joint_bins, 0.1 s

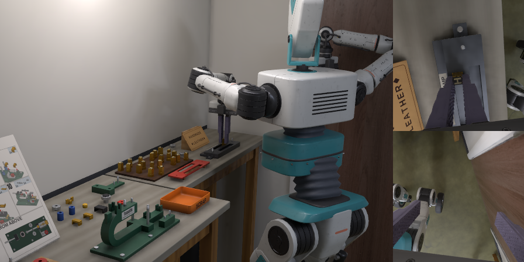R joints 10 115 20 125 -52 98 -139, 280 -340 241, 0 0 -100, 0 -100 0, 128. L joints 96 0 -103 61 -78 82 -3, 523 -25 37, -1 0 -100, -89 -46 1, 14. Torso joints 333. Base. Camera -1238 1365 632, 79 -56 -24, -57 -82 2

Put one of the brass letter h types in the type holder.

128 128 128 128 128 128 128 255 128 127 128 127 128 128 128 1 128 128 128 128
